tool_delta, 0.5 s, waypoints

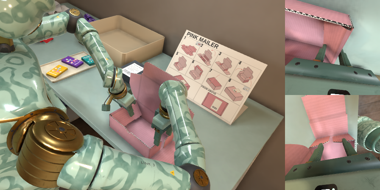R 142 654 582, 0 100 0, -68 0 -74, 62. L 5 680 738, 30 93 21, -70 7 71, 39. Base. Camera 733, 6 62 78, 99 -10 0

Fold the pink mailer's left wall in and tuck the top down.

R500502510499500500501 L507514530491489500491 B500500500
